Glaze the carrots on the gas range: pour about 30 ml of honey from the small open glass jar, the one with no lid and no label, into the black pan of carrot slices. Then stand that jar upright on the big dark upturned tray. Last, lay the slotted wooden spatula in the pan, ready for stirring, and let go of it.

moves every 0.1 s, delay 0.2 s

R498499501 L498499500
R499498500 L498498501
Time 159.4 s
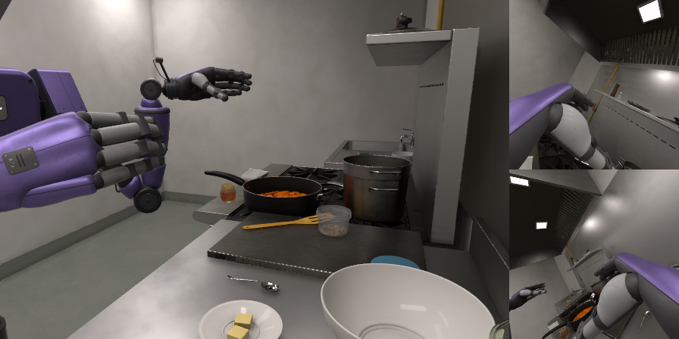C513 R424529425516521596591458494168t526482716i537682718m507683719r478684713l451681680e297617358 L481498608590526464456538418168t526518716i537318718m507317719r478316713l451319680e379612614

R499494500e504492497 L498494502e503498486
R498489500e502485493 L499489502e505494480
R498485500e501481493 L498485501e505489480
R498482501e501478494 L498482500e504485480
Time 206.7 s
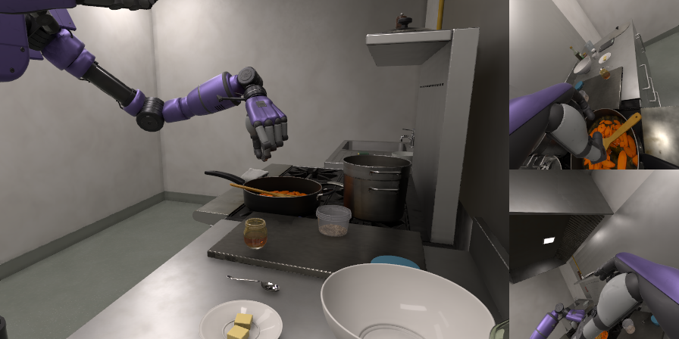C513 R424459425516521597591458494168t526481716i537682718m507683719r478684713l451681680e290540345 L505560569516599498474506596022t529452696i529383698m511424630r483430615l463431605e380526637

L485473501500501491500
L488479501500501494500
R499499500 L490483501499501496500
L493487501499501497500
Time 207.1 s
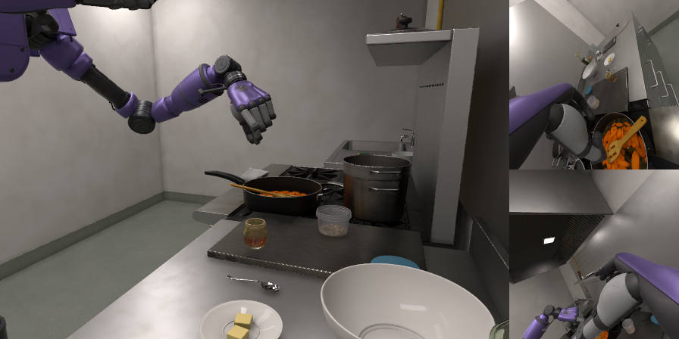C513 R424459426516521597591458494168t526481716i537682718m507683719r478684713l451681680e290540345 L500546569534594499475510596022t529452696i529383698m511424630r483430615l463431605e370528645

L495492501500501498500
hold
hold
hold
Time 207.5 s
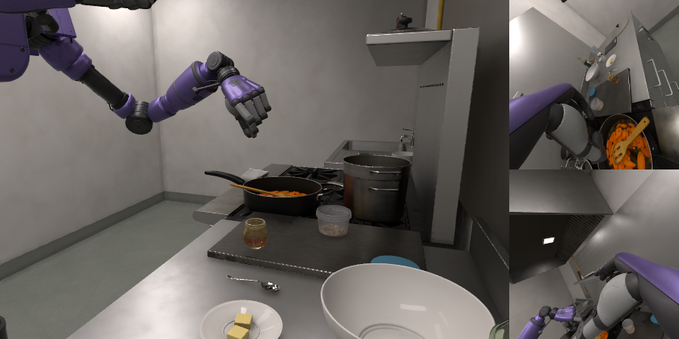C513 R424459425516521597591458494168t526481716i537682718m507683719r478684713l451681680e290540344 L498542569538592498477511597022t529452696i529383698m511424630r483430615l463431605e367529647

hold
hold
L498499501
hold
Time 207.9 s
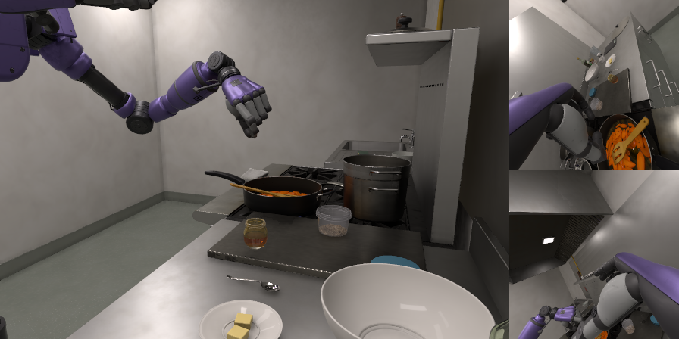C513 R424459425516521597591458494168t526481716i537682718m507683719r478684713l451681680e290540344 L498543569537593498477511597022t529452696i529383698m511424630r483430615l463431605e368529647

L498500501
hold
hold
hold
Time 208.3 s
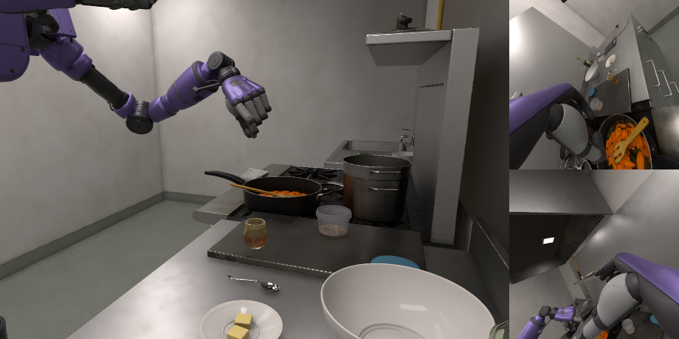C513 R424459425516521597591458494168t526481716i537682718m507683719r478684713l451681680e290540344 L498543569537593498477511597022t529452696i529383698m511424630r483430615l463431605e368529647

hold
hold
hold
hold
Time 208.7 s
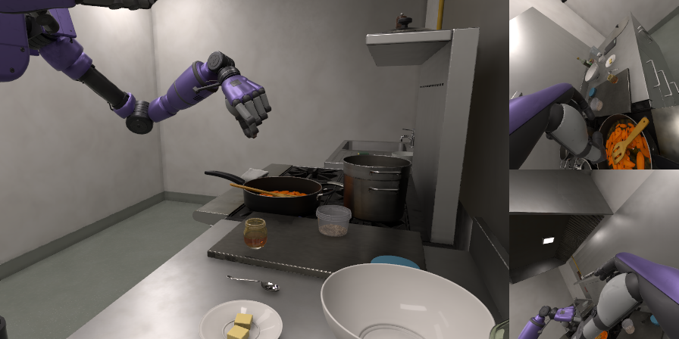C513 R424459425516521596591458494168t526481716i537682718m507683719r478684713l451681680e290540344 L498543569537593498477511597022t529452696i529383698m511424630r483430615l463431605e368529647

hold
hold
hold
hold
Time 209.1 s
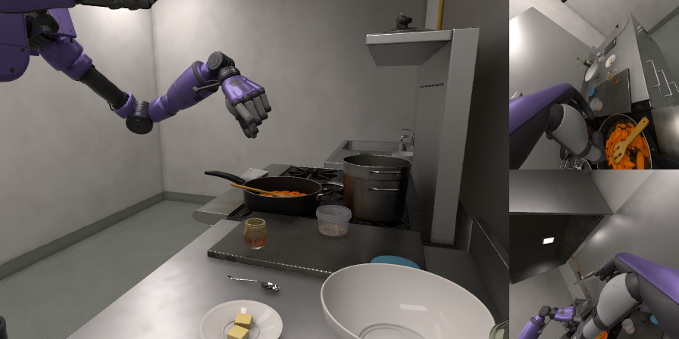C513 R424459425516521596591458494168t526481716i537682718m507683719r478684713l451681680e290540344 L498543569537593498477511597022t529452696i529383698m511424630r483430615l463431605e368529647

hold
hold
hold
hold
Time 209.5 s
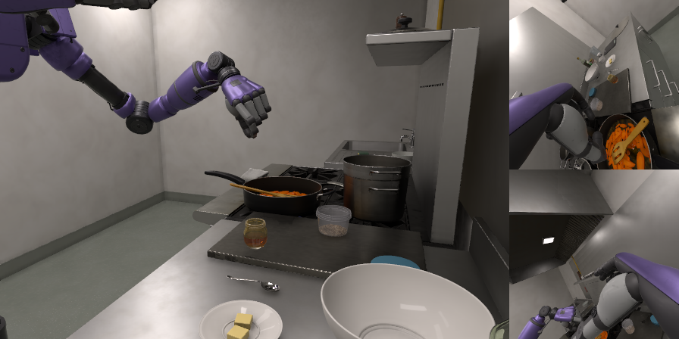C513 R424459425516521596591458494168t526481716i537682718m507683719r478684713l451681680e290540344 L498543569537593498477511597022t529452696i529383698m511424630r483430615l463431605e368529647

done
